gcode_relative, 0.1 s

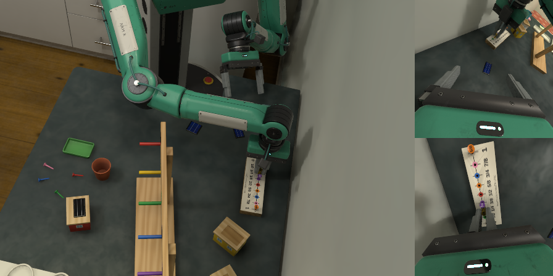R 700 0 41, 5 -4 -100, -50 -86 1, 11. L 454 50 90, 80 -12 -59, 3 -97 23, 110. Camera 1279 -522 1207, -51 29 -81, 37 92 10

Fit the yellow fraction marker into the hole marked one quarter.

T1 G91 G1 X-0.1 Y-0.1 Z-0.9 A0.0 B0.0 C0.0 S0.0
